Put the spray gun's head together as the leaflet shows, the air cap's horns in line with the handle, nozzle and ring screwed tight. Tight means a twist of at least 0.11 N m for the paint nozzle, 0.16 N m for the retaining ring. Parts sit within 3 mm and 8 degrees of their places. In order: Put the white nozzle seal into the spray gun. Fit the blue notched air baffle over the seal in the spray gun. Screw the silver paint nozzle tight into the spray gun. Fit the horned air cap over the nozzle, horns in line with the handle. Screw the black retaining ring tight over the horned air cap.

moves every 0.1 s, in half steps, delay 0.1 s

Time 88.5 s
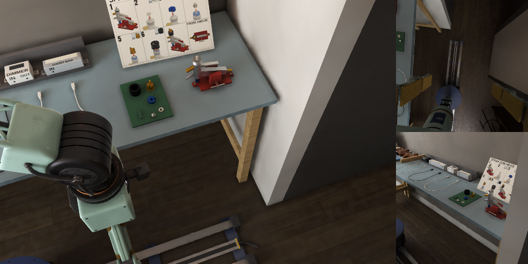C558 R460704312500600500533500406176e353570303

hold
B503500500
B511500500
B523500500
B535501500
B545501500
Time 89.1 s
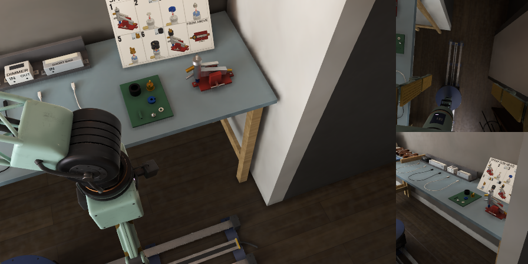C558 R466704314501600500533500406176e357570304

B553501499
B559501499
B563501499
B564501500
B563501500
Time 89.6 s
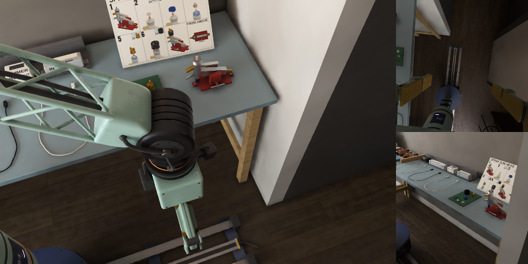C558 R494704324500600500533500405176e383570314

B559501500
B554501500
B547501499
B537501499
B526501500
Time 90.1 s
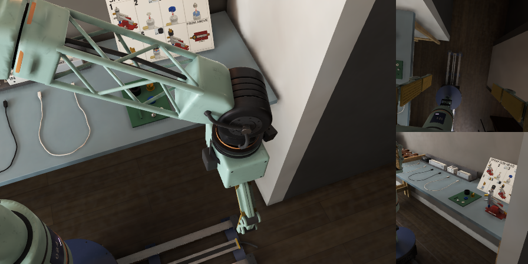C558 R521704333500600500532500405176e412570324

B515500500
hold
hold
hold
hold
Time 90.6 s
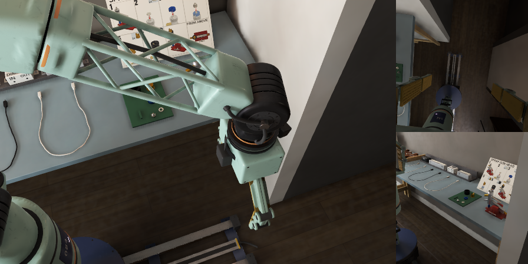C558 R526704335500600500532500405176e419570326

hold
hold
R496500510
R492500523500498500500
R485502546500496500500
